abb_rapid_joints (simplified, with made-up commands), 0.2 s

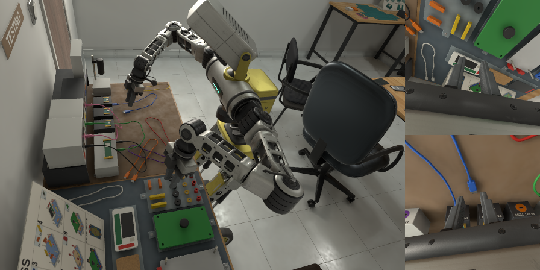R joints 89 72 -101 122 -110 67 -136, 417 -279 63, 30 6 -95, -18 98 0, 28. L joints 117 78 -103 134 -91 90 -111, 354 299 184, 25 6 -97, -25 97 0, 26. Torso joints 370. Base. Camera 523 797 902, -32 -65 -69, -94 30 15
T_ROB_R: MoveAbsJ [88.7,71.8,-101.1,122.5,-109.6,66.6,-135.6], v10, fine, tool0;
T_ROB_R: g_MoveTo 27.8;
T_ROB_L: MoveAbsJ [116.9,78.3,-103.4,133.5,-91.2,90.4,-110.8], v10, fine, tool0;
T_ROB_L: g_MoveTo 26.3;
Set_torso [369.6];
Set_base [0.0,0.0,0.0];

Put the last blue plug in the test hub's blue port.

T_ROB_R: MoveAbsJ [88.6,71.8,-101.2,122.9,-109.8,66.6,-135.4], v20, fine, tool0;
Set_base [0.1,0.0,0.0];
